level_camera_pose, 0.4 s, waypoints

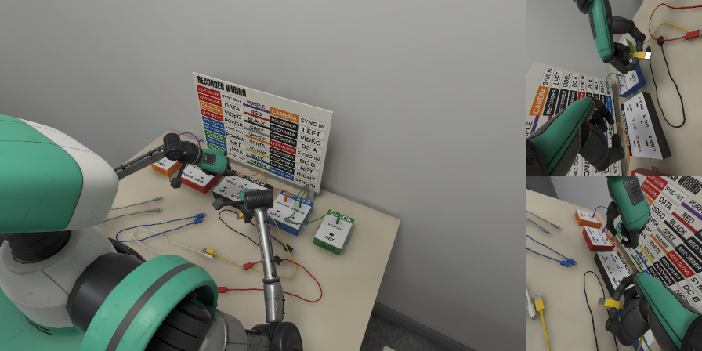R -64 777 602, -8 100 0, -16 -1 99, 3, tips 17 34 107, 20 59 108, 7 45 63, -10 43 55, -22 42 51. L -154 733 747, 4 88 48, -99 -1 11, 9, tips 18 -30 106, 18 -65 108, 6 -43 74, -10 -40 66, -21 -39 60. Base. Camera 917, -1 70 71, 100 1 0
R484694401492600500484499599003t500500500i500500500m500500500r500500500l500500500 L461683437504588548401499511009t500500500i500500500m500500500r500500500l500500500 B500500500

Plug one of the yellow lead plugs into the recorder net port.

R493676397520597515444499583000t502517491i502484490m500499501l501500500 L461683437505588547401499511009t499500501r500500499l499500499
